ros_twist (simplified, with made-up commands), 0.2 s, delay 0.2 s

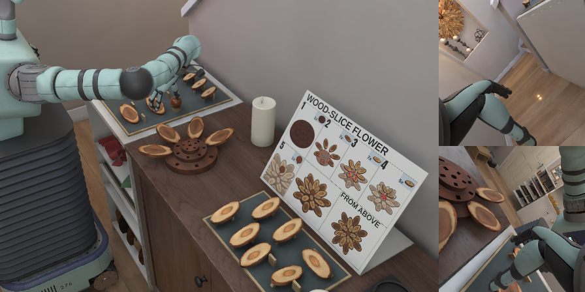R 480 -278 910, 5 16 -99, -99 -11 -7, 78, tips 13 -6 104, 18 83 106, 3 86 105. L 179 491 809, 0 0 -100, -100 0 0, 81, tips 13 10 103, 18 -89 104, 3 -90 105. Base. Camera -77 -1558 1816, 40 67 -62, 85 -52 -1

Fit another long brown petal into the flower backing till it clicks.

right_twist: {linear: {x: 0.005, y: 0.172, z: -0.025}, angular: {x: 0.01, y: 0.18, z: -0.13}}
right_gripper: {position: 0.077}
right_thumb: {thumb_x: 0.000, thumb_y: 0.000, thumb_z: 0.000}
right_index: {index_x: 0.000, index_y: 0.000, index_z: 0.000}
right_middle: {middle_x: 0.000, middle_y: 0.000, middle_z: 0.000}
left_twist: {linear: {x: -0.001, y: 0.002, z: -0.001}, angular: {x: 0.00, y: 0.00, z: 0.00}}
left_gripper: {position: 0.081}
left_thumb: {thumb_x: 0.000, thumb_y: 0.000, thumb_z: 0.000}
left_index: {index_x: 0.000, index_y: 0.000, index_z: 0.000}
left_middle: {middle_x: 0.000, middle_y: 0.000, middle_z: 0.000}
cmd_vel: {linear: {x: 0.000, y: 0.000}, angular: {z: 0.00}}
